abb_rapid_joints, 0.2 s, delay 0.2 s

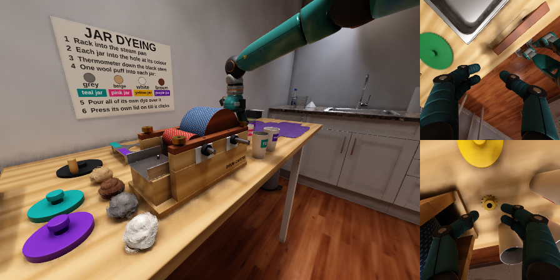R joints 93 80 -104 68 -69 71 -78, 496 -529 934, 0 -3 -100, -18 -98 3, 38, tips 0 -29 146, 12 27 147, -12 27 146. L joints 88 93 -65 119 -74 91 -87, 376 327 1061, 3 1 -100, -70 -71 -3, 33, tips 0 26 145, 12 -25 147, -12 -25 147. Torso joints 483. Base. Head -46 17. Camera 173 -67 1084, 67 -69 -30, -72 -70 0
T_ROB_R: MoveAbsJ [92.7,80.4,-103.6,67.7,-68.9,71.3,-78.4], vmax, fine, tool0;
T_ROB_R: g_MoveTo 38.3;
T_ROB_R: Set_thumb [0.0,-28.5,145.8];
T_ROB_R: Set_index [11.5,26.8,146.6];
T_ROB_R: Set_middle [-11.5,27.1,146.4];
T_ROB_L: MoveAbsJ [88.0,92.5,-65.1,118.9,-74.5,91.4,-86.5], vmax, fine, tool0;
T_ROB_L: g_MoveTo 33.4;
T_ROB_L: Set_thumb [0.0,25.7,145.0];
T_ROB_L: Set_index [11.5,-24.8,146.5];
T_ROB_L: Set_middle [-11.5,-24.8,146.9];
Set_torso [482.6];
Set_base [0.0,0.0,0.0];
Set_head [-45.8,17.2];

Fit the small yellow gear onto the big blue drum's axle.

T_ROB_R: MoveAbsJ [87.5,78.1,-103.5,66.5,-68.7,66.3,-78.5], vmax, fine, tool0;
T_ROB_R: g_MoveTo 38.5;
T_ROB_R: Set_thumb [0.0,-28.6,145.8];
T_ROB_R: Set_index [11.5,27.6,146.5];
T_ROB_R: Set_middle [-11.5,27.3,146.3];
T_ROB_L: MoveAbsJ [88.0,92.6,-65.1,119.0,-74.5,91.4,-86.6], vmax, fine, tool0;
T_ROB_L: g_MoveTo 33.6;
T_ROB_L: Set_thumb [0.0,25.8,145.0];
T_ROB_L: Set_index [11.5,-24.9,146.5];
T_ROB_L: Set_middle [-11.5,-25.6,146.9];
Set_head [-45.7,17.2];
